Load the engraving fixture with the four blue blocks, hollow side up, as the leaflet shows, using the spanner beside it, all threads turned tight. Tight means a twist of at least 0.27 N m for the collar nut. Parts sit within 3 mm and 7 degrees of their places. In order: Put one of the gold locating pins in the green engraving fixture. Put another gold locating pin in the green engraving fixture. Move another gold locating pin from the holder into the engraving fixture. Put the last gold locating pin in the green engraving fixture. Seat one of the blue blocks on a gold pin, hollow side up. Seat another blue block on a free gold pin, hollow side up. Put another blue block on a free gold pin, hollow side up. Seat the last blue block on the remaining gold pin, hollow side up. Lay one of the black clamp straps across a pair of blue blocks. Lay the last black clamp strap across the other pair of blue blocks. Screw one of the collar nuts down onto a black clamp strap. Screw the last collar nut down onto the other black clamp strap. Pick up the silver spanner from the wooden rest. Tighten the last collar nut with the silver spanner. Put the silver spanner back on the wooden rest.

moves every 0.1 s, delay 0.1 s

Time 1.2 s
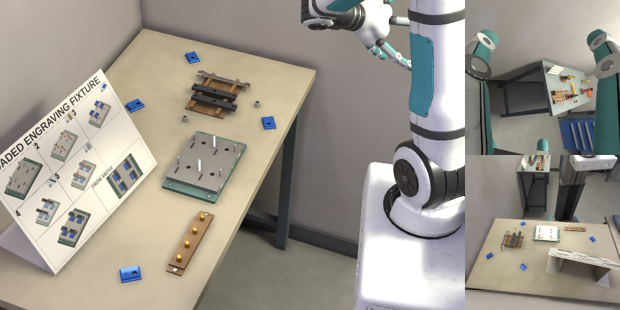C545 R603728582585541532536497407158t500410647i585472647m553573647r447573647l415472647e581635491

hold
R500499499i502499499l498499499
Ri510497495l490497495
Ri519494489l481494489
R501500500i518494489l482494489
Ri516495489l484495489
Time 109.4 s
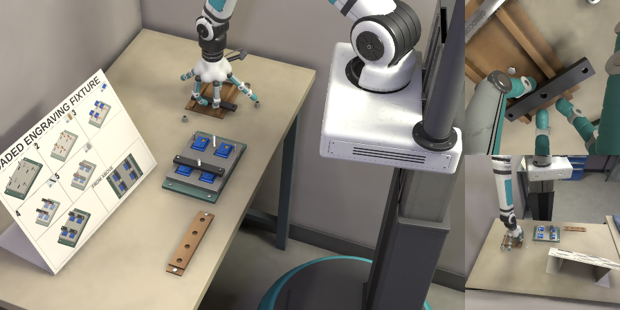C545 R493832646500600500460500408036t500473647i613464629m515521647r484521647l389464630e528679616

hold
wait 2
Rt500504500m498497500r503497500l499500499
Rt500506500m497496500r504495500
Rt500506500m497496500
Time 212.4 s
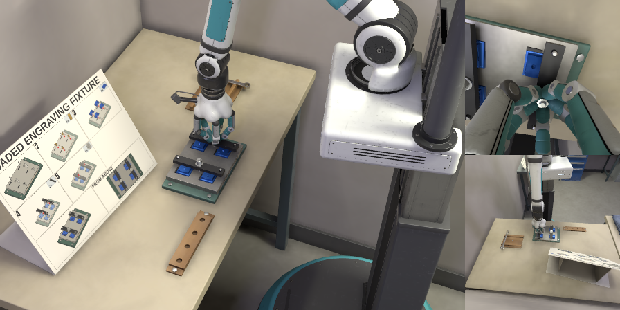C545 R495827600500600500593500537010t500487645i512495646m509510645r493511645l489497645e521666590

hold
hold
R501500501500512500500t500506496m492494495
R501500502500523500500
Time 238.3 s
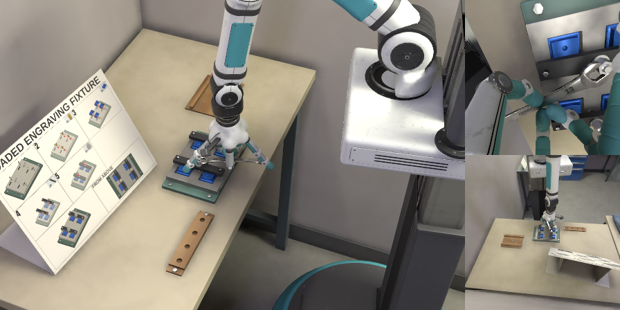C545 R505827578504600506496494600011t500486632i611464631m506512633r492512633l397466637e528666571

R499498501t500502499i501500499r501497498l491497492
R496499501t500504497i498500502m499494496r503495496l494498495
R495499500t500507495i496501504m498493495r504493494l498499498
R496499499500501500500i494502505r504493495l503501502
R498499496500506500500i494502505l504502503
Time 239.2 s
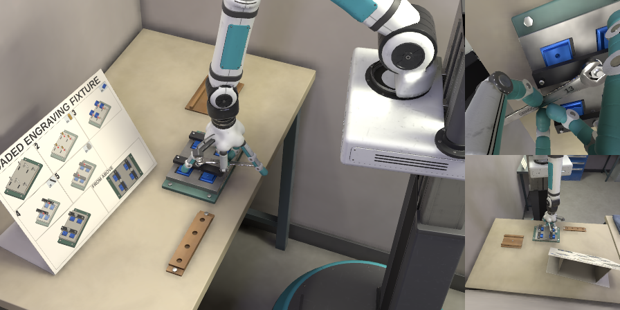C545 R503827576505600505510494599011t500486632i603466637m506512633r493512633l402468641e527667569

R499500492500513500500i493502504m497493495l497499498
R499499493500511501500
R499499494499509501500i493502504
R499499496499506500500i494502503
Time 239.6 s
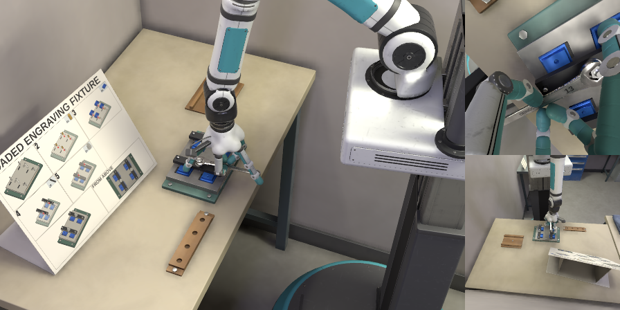C545 R503827573506600505527494596011t500487632i596469642m506512633r493512634l403468642e527667567

R500499498500502500500
hold
hold
R501499503500495500500
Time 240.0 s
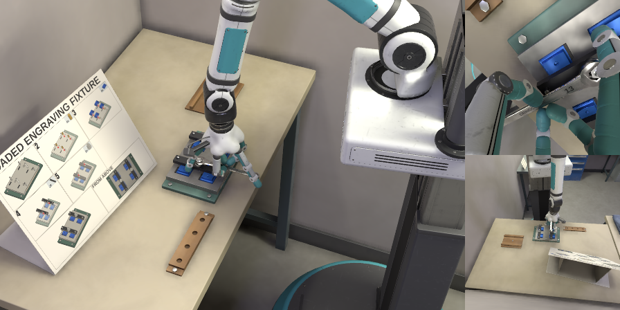C545 R502827572506600504533494594011t500487633i589471645m506512633r493512634l402468641e527667567

R502499506500490500500
R502499505500491500500
R503499503
R504499502
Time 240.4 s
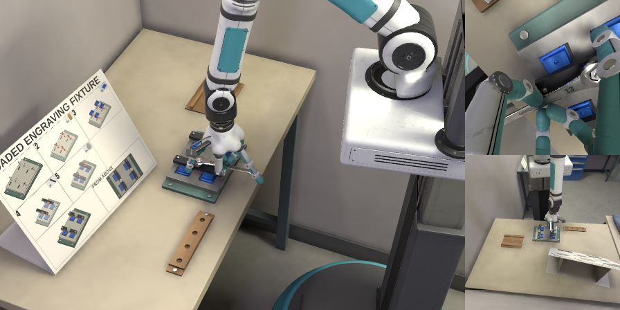C545 R502827573506600505525494597011t500487633i589471645m506512633r493512634l402468641e527667567

R505499501500499500500
R505499501
hold
hold
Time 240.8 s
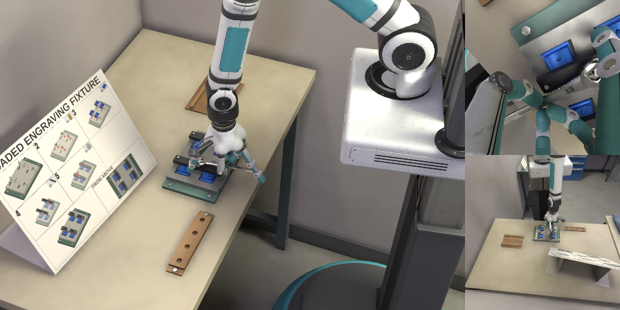C545 R504827573506600505522494597011t500487633i589471645m506512633r493512634l402468641e527666568

R501499500
Ri505499497l497499498
Ri507498497m498496497r503495496
Ri507498497
Ri506498496l498499498
Rl498499498
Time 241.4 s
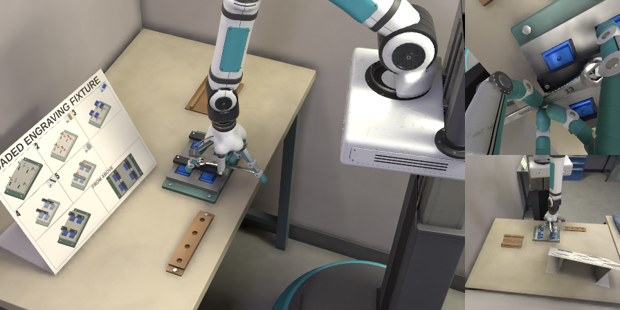C545 R504827573506600505523494597011t500487633i596469642m506512633r493512634l399467640e527666568

Ri503499498
Ri506498496m499497498r502496497l497500498
Ri506498496l497500498
hold
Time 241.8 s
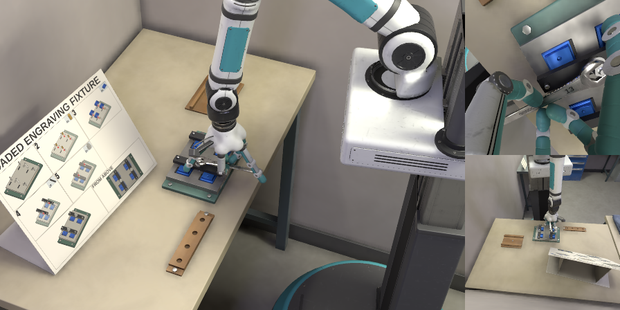C545 R504827573506600505523494597011t500487633i599468639m506512633r493512634l402468641e527666568

hold
R504499501i509497493l494498496
R507499501
R510498501i506498494
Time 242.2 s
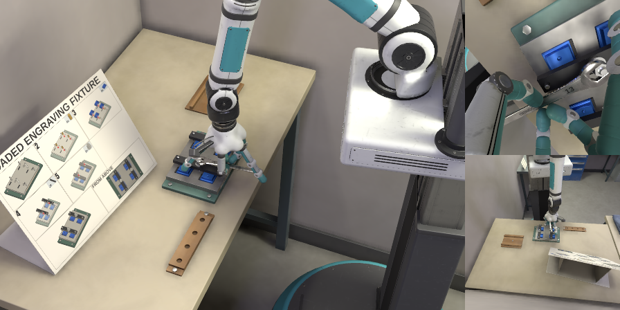C545 R504827573506600505522494597011t500487632i605466635m506513633r493512634l401468641e527666568

R509497501l495498496
R505492501l495498495
R502487501l495498495
R501479505
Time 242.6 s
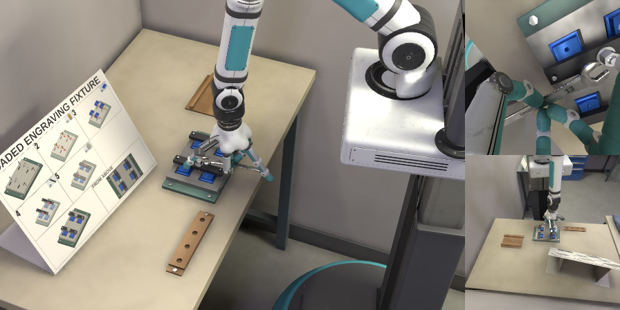C545 R507826573506600505522494597011t500487632i611464630m506513633r493512634l396467637e529665568

R501475512500501500500
R499485529
R497499546500502500500
R495506556500503500500
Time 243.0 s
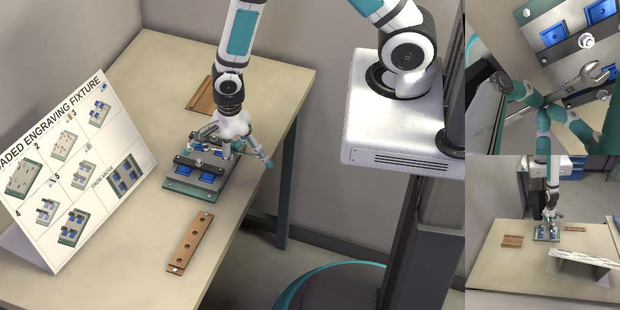C545 R507818579505600505523494597011t500487632i610464630m506513633r493512634l396466637e534659571

R496507558500503501500
R497508558500502501500
R497508558501502501500
R496508558501502500500
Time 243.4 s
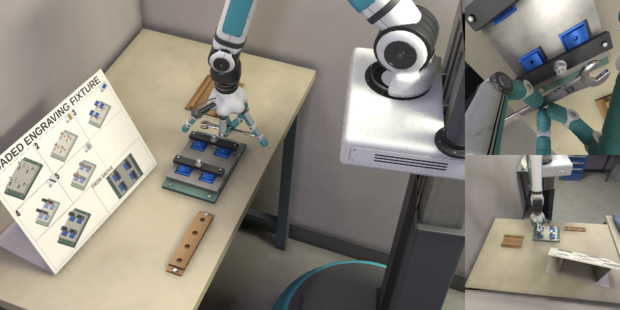C545 R505821604505600504527495596011t500487632i610464630m506513633r493512634l396466637e535663587

R496507558501502500500
R495507557501503501500
R496507557
R496508557501502500500
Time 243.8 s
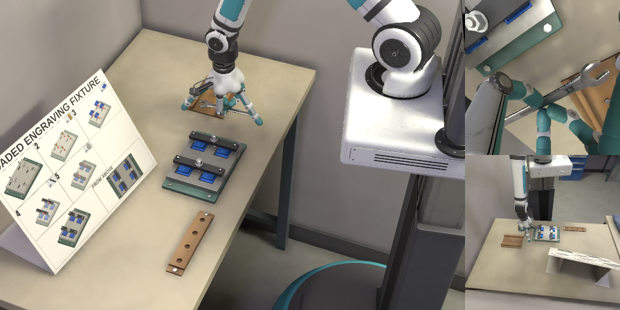C545 R503825629505600504531495595011t500487632i610464630m506513634r493513634l396466637e537671602

R496508557501503500500
R496508557500503501500
R496507556500502501500
R496507554501502501500
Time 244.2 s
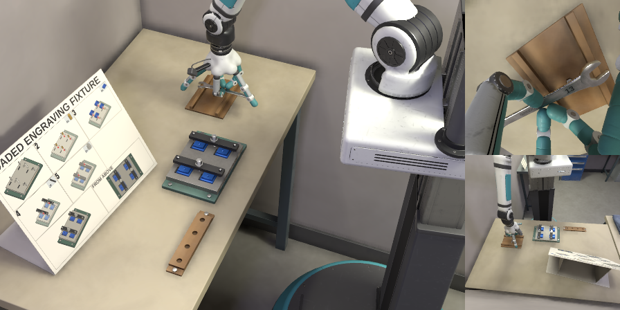C545 R501829654505600504534495594011t500487632i610464630m506513634r493513634l396466637e539681614

R496508549501502500500
R498509531
R500510513
R500510502
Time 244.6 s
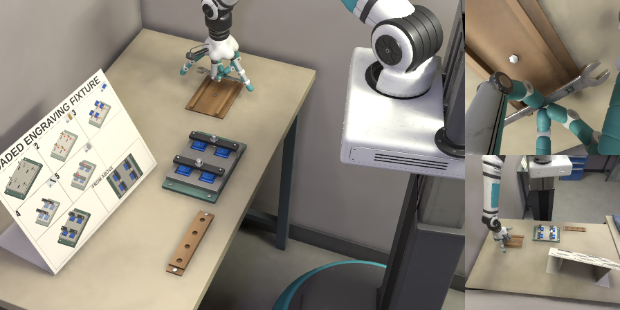C545 R499833674505600503536495593011t500487632i610464630m506513634r493513634l396466637e541693623

R500508499
R500504499501500501500
hold
hold
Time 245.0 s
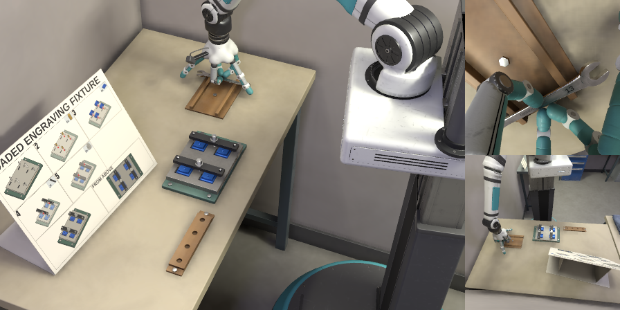C545 R499837675504600504536495593011t500487632i610464630m506513634r493513634l396466637e541697624

R501499499
hold
hold
R501499498
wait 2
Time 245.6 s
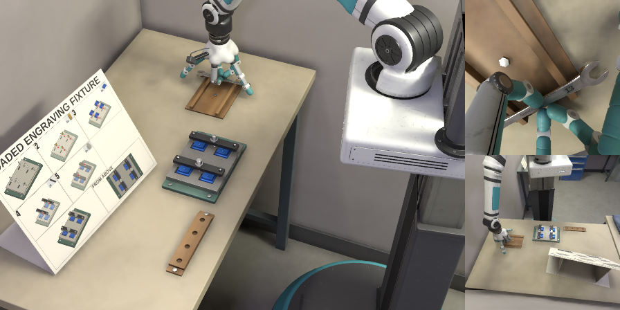C545 R499837675504600504536495593012t500487632i610464630m506513634r493513634l396466637e541696623

hold
Rt500503498i501500500m499498499r501498499l497499498
Rt500501500i500499500m500499500r500499500l499500500
R500498499t500499500i499500500m500501500r500501500
Rm501501500r499501500
Rt500498500m501502500r499502500
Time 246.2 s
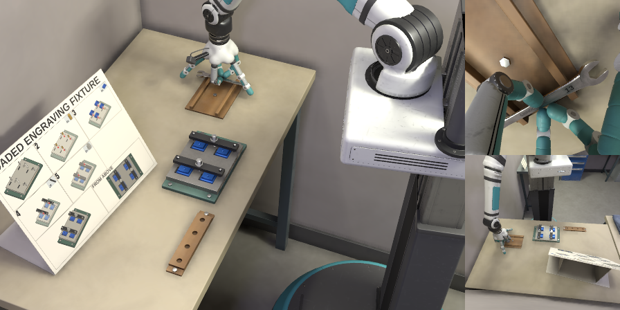C545 R499837675504600504536495593012t500487632i611464630m507513634r493513634l395466637e541696623

R501498500t500496500i502500499m502502499r498503499l496499497
R501497500t500493500i504499498m505504499r496504499l495498495
R501495499t500493500i501500500m505504499r496504499l492497493
R501491499i500500501l493497494
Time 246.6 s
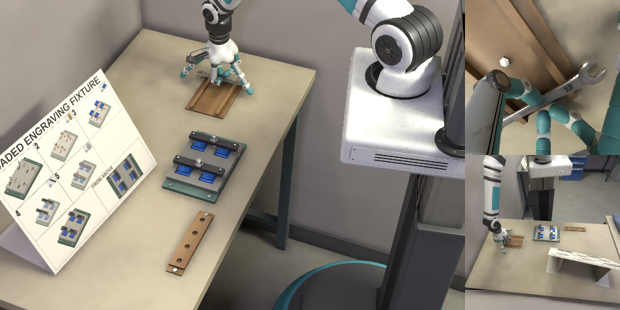C545 R499836675504600504536495593019t500483632i611464630m509515633r491515633l395466636e541696623

R501485499i501500499m502501500l493498494
R501475499l496499496
R499467498502500502500r499500500l498499498
R496469495505500506500
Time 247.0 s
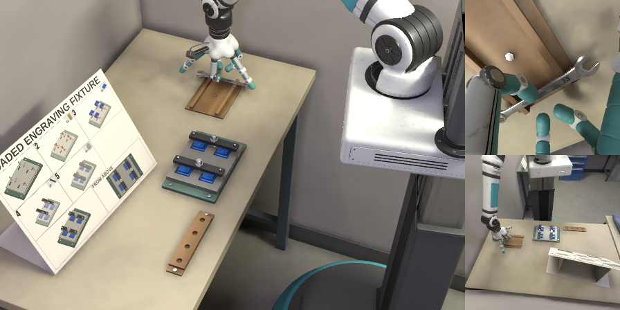C545 R499830675504600504536495593027t500478632i612464630m513518633r488518633l389464631e542691622

R494474492507500509500i500500501
R492478491509499512500i500500501
R490480490510499514500i500500501
R490481489511499514500
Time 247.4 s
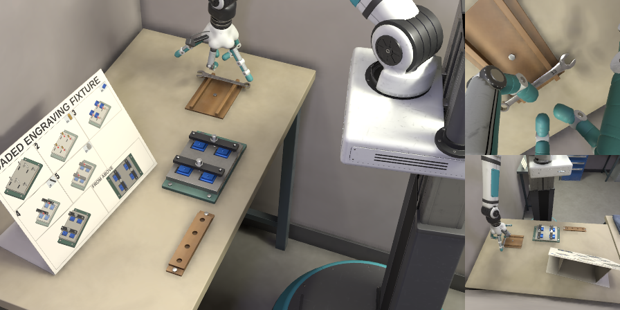C545 R496819673491599514537490592028t500478632i613463629m513518633r487518633l387463629e545677617

R490481489511498514500
R490481490511498514500i501500499
R490482490511499514500
R490482490511499514500i502499498
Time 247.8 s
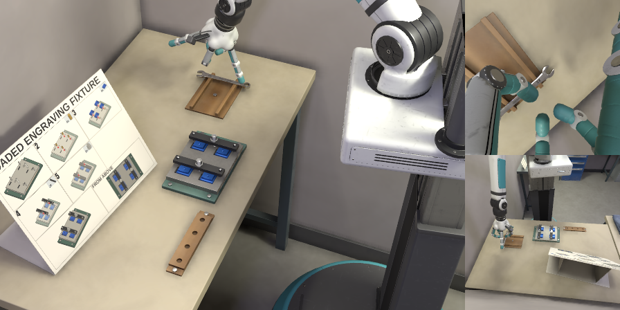C545 R491812669473592528537483591028t500478632i611464631m513518633r487518633l387463629e547668611

R489482489511499515500
R490482490511499515500
R490482490511498514500
R490482491511499514500
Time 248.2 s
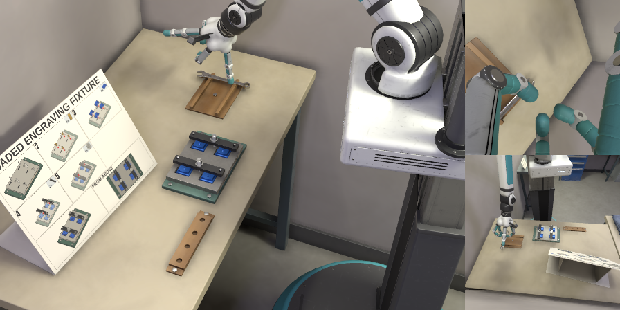C545 R485803665452577543541476588028t500478632i613463629m513518633r487518633l387463629e548663607

R491484491510499513500
R494488493508499510500
R497492496505499506500
R499496498
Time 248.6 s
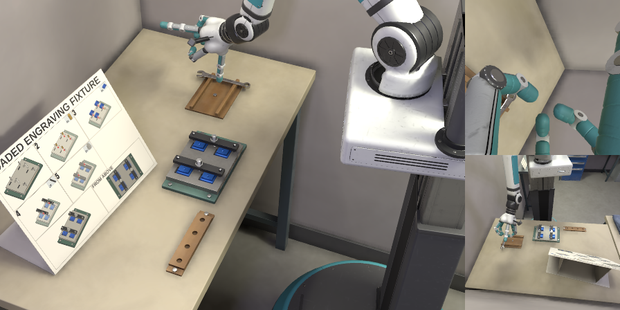C545 R481796662439560552544471585028t500478632i613463629m513518633r487518633l387463629e546663605

R500498499501500501500
hold
hold
hold
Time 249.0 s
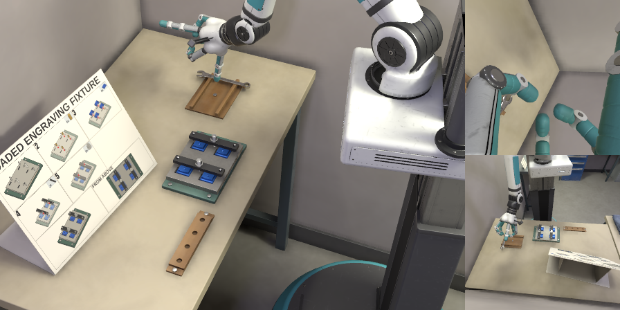C545 R480795661438557553545470584028t500478632i613463629m513518633r487518633l387463629e546663605

hold
hold
R501499501
hold
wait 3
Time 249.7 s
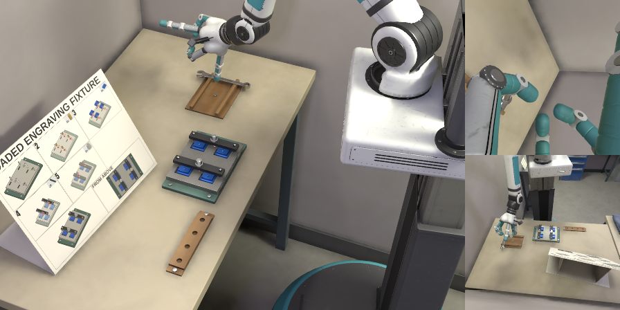C545 R480795662438557553545470584028t500478632i613463629m513518633r487518633l387463629e546663605

hold
hold
hold
hold
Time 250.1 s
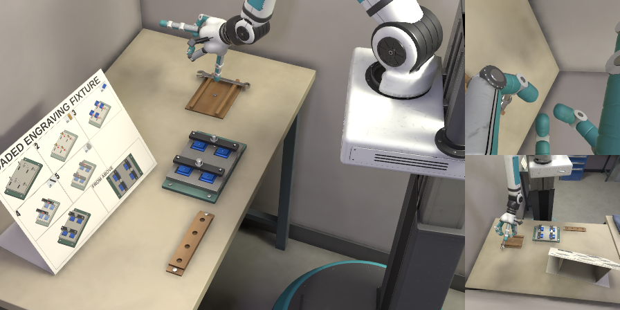C545 R480795662438557553545470584028t500478632i613463629m513518633r487518633l387463629e546663605

hold
hold
hold
hold
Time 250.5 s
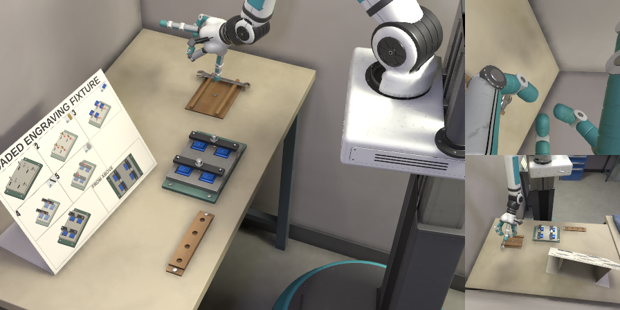C545 R480795662438557553545470584028t500478632i613463629m513518633r487518633l387463629e546663605

done
